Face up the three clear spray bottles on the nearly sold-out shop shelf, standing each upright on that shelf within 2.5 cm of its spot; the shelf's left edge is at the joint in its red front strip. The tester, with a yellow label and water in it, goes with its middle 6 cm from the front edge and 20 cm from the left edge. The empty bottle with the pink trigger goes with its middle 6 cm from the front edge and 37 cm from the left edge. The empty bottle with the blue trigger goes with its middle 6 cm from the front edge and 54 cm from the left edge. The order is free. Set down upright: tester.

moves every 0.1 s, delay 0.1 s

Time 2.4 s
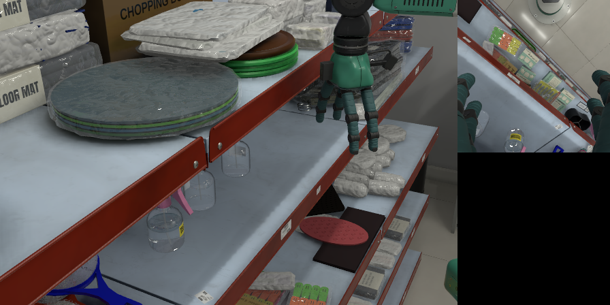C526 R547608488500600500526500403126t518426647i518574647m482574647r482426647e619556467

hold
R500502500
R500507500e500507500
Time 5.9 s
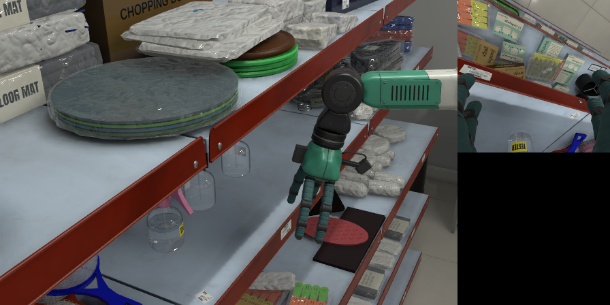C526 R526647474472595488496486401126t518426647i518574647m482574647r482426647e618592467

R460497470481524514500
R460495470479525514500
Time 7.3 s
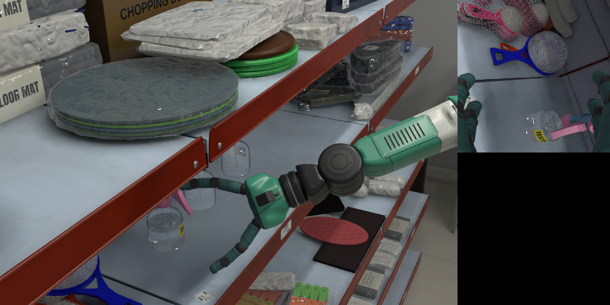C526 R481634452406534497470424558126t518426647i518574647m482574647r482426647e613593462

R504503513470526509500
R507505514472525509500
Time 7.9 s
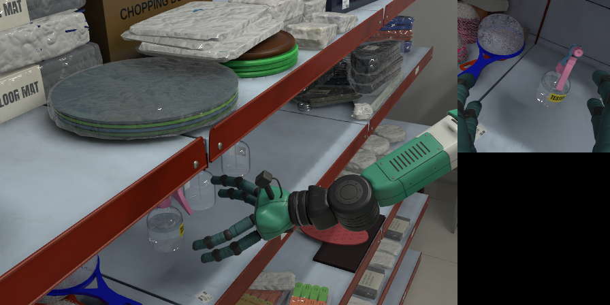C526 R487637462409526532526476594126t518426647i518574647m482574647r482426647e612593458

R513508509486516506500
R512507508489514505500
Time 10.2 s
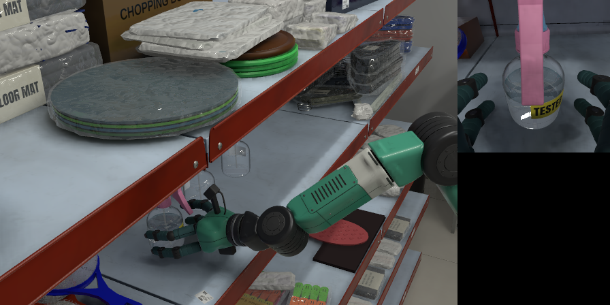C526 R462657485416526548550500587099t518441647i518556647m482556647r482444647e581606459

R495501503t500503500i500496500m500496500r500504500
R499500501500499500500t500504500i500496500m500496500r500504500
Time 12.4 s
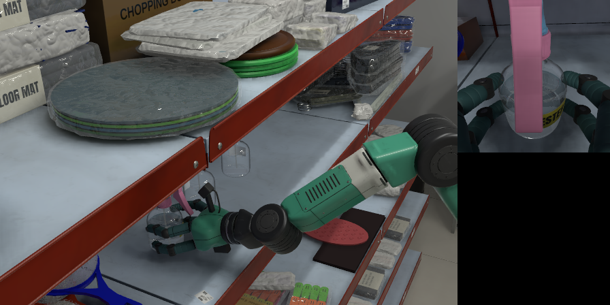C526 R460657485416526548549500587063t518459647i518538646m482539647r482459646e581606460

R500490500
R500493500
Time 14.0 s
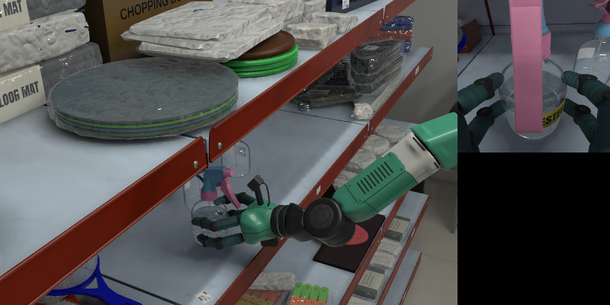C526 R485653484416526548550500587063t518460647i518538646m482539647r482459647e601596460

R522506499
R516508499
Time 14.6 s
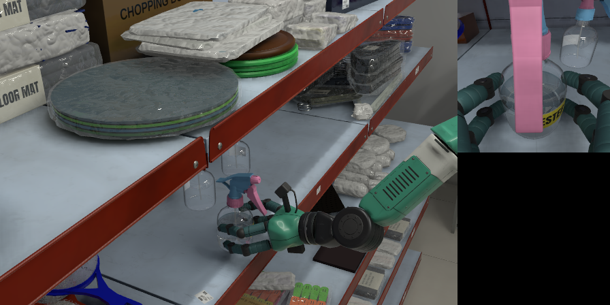C526 R496657483416526548550500587063t518460647i518538646m482539647r482459647e608594460

hold
hold
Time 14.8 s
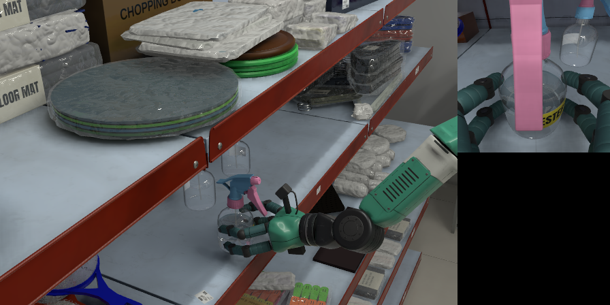C526 R496657483416526548550500587063t518459647i518539646m482539647r482459646e608594460

Rt500507499i500489499m500489499r500512499
Rt500502500i500496500m500496500r500504500
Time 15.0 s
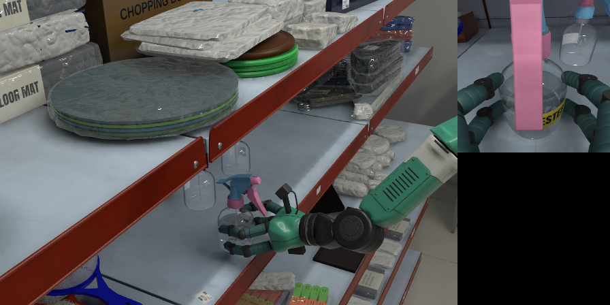C526 R496657483416526548550500587063t518459647i518539646m482539647r482459646e608594460

Rt500499500i500501500m500501500r500499500
Rt500497500i500503500m500503500r500497500
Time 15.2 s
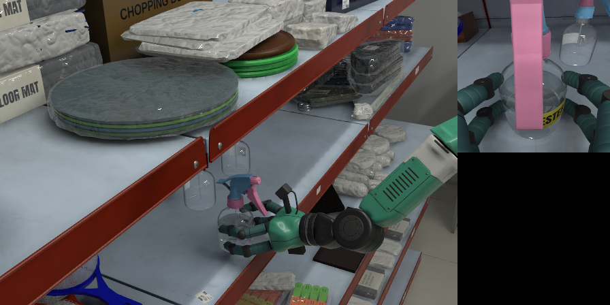C526 R496657483416526548550500587064t518459647i518539647m482539647r482459647e608594460

R501500499t500495500i500505500m500505500r500495500
Rt500483500i500518500m500518500r500483500
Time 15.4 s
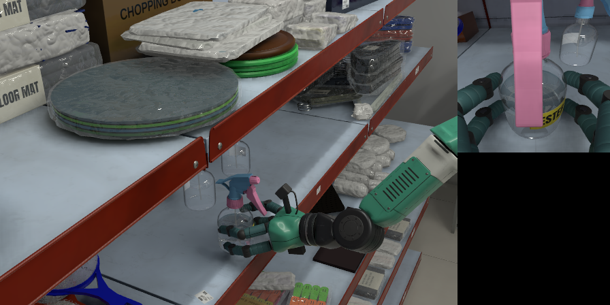C526 R496657483416526548550500587067t518457647i518541647m482541647r482458647e608594460

R504499498t500481500i500521500m500521500r500481500
R508498497i500516499m500515499
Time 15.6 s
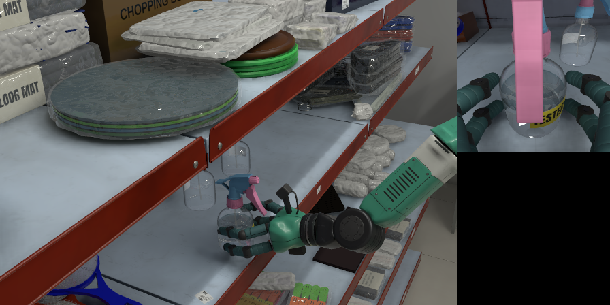C526 R496657483416526548550500587080t518451647i518547647m482547647r482452647e608594460

R512496495500499500500i500507499r500494499
R515495495500498501500t500499500
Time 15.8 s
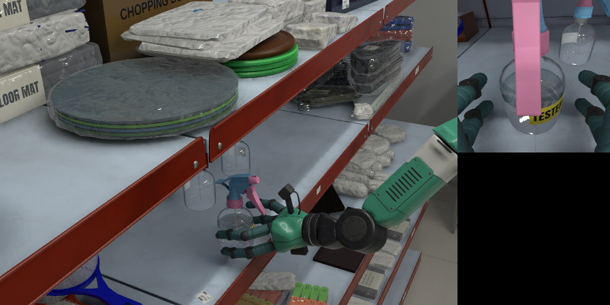C526 R498657482416526548550500587106t518438647i518560647m482560647r482439647e609594460

R520495499500495501500t500501500m500501500
R524496504500493501500
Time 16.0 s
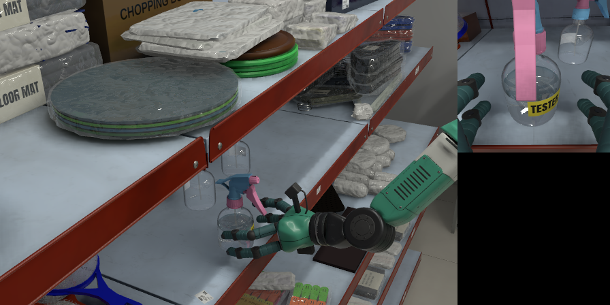C526 R501656481415525547549500587109t518437647i518562646m482562646r482438646e613593460

R528498511501491501500
R528499517501489501500
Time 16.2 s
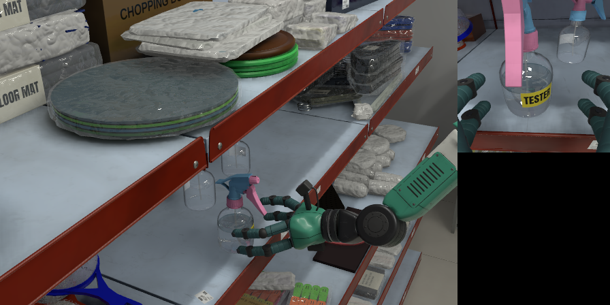C526 R506655482413525543544500590108t518438647i518562646m482562646r482438646e619592462

R523500522500489501500
R517501525500490501500
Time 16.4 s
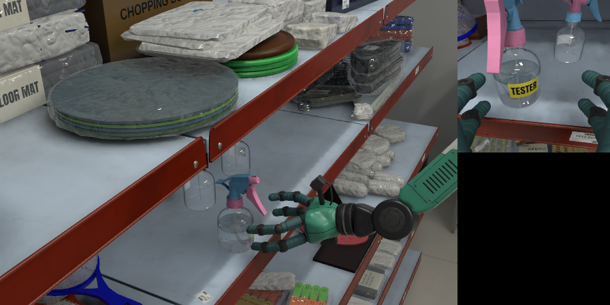C526 R513655486409523534535500594108t518438647i518562646m482562646r482438646e629591464

R509500529500491500500
R501496534500492500500
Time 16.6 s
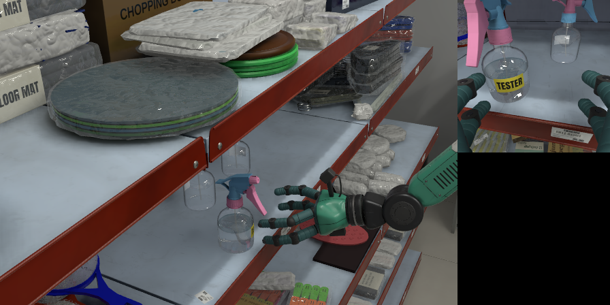C526 R516655490407523529530500596108t518438647i518562646m482562646r482438646e630591464

R492491538500494500500
R483486541500495499500
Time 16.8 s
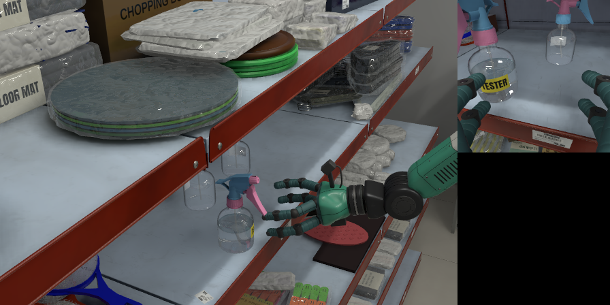C526 R516654497405523523524500597108t518438647i518562646m482562646r482438646e630591464

R478484538500496498500
R479483533500498498500
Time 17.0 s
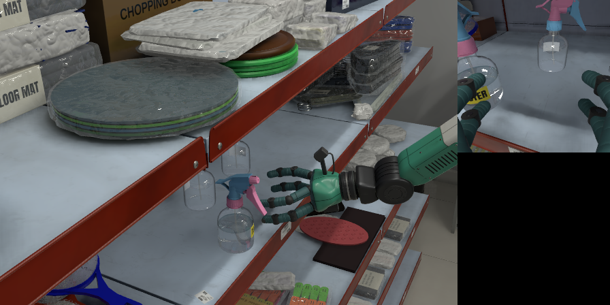C526 R513651506405523520520500598108t518438647i518562646m482562646r482438646e626591467

R484486526500499498500
R489490517500499499500
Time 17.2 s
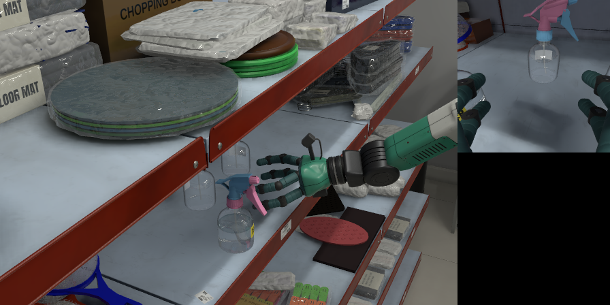C526 R508648513405525518518500598108t518438647i518562646m482562646r482438646e622591470

R494494509
R497498503
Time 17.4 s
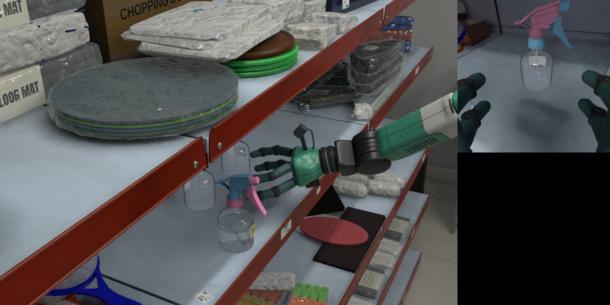C526 R505646517405526517517500598108t518438647i518562646m482562646r482438646e620592471

hold
R500500500
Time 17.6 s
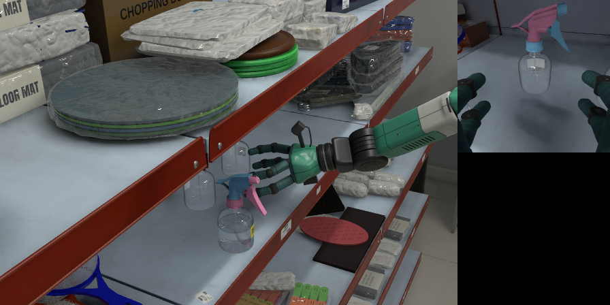C526 R505645518405526517517500598108t518438647i518562646m482562646r482438646e620592472

Rt500501500i500498500m500498500r500502500
R498501501t500505500i500494500m500495500r500506500
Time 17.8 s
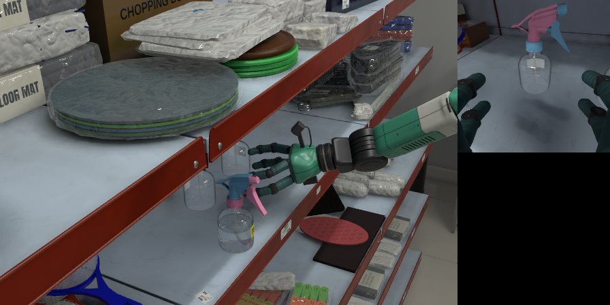C526 R505645518405526517517500598108t518438647i518562646m482562646r482438646e620592472

R493504501m500495500r500506500
R486508502i500494500m500495500r500506500
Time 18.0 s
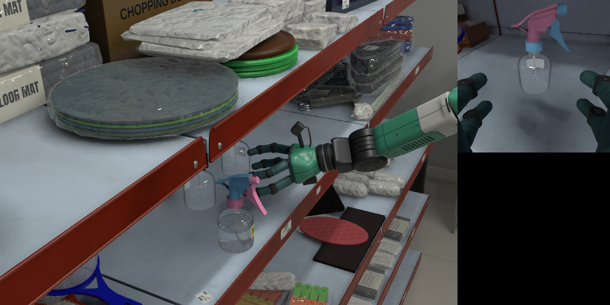C526 R504645518405526517517500598101t518441647i518558646m482559646r482441646e619592472

R480512504t500502500i500494500m500494500r500506500
R473515506i500494500m500494500r500506500
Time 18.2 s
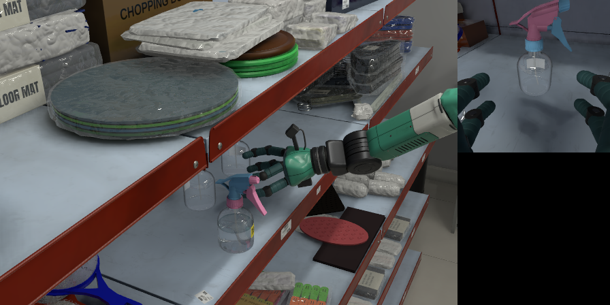C526 R501647519405526517517500598096t518443647i518555646m482556646r482445646e617592474

R468519507t500502500i500494500m500494500r500506500
R466518507t500503500i500494500m500494500r500506500
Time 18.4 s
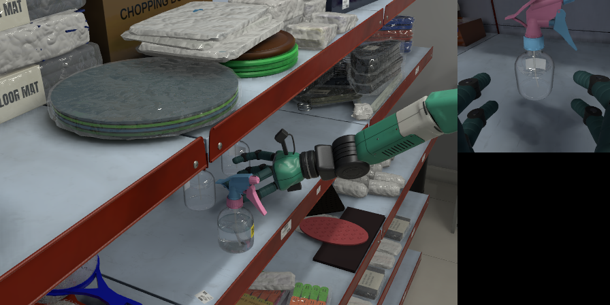C526 R494651520405526517517500598091t518444647i518551646m482553646r482448646e611594476

R467514506t500504500i500494500m500494500r500506500
R472509506t500504500i500494500m500494500r500506500
